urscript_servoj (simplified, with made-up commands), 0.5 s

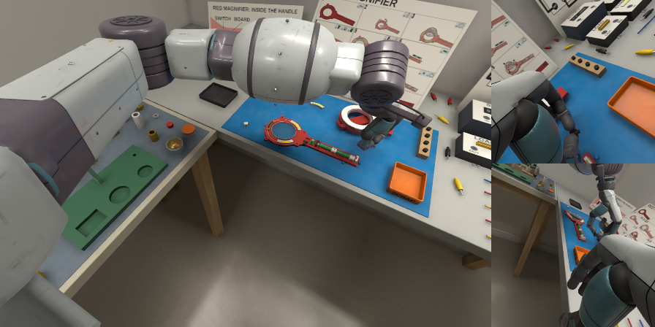R joints 60 90 -43 116 128 -50 -60, 541 -378 69, 1 19 -98, 39 90 18, 38, tips 21 29 153, 30 87 155, 6 87 154. L joints 107 30 -86 108 53 -70 58, 712 -74 52, -6 0 -100, -91 42 5, 0, tips 24 -43 133, 27 -71 135, 9 -55 81. Torso joints 421. Base. Camera 208 34 501, 53 27 -80, 46 -89 0
right: servoj([1.0416, 1.5789, -0.7585, 2.0191, 2.2320, -0.8709, -1.0391])
right: rq_move(174)
right: set_thumb([0.021, 0.029, 0.153])
right: set_index([0.030, 0.087, 0.155])
right: set_middle([0.006, 0.087, 0.154])
left: servoj([1.8713, 0.5182, -1.5040, 1.8832, 0.9193, -1.2304, 1.0103])
left: rq_move(255)
left: set_thumb([0.024, -0.043, 0.133])
left: set_index([0.027, -0.071, 0.135])
left: set_middle([0.009, -0.055, 0.081])
set_torso([0.421])
set_base([0.000, 0.000, 0.0000])

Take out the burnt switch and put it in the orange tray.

right: servoj([1.0415, 1.5797, -0.7588, 2.0199, 2.2343, -0.8687, -1.0407])
right: set_thumb([0.022, 0.029, 0.154])
right: set_index([0.030, 0.088, 0.155])
left: servoj([1.8686, 0.2814, -1.5090, 1.8188, 0.8961, -1.5685, 1.4492])
left: set_thumb([0.024, -0.047, 0.131])
left: set_index([0.027, -0.067, 0.133])
left: set_middle([0.009, -0.054, 0.082])
set_base([0.000, 0.000, 0.0001])
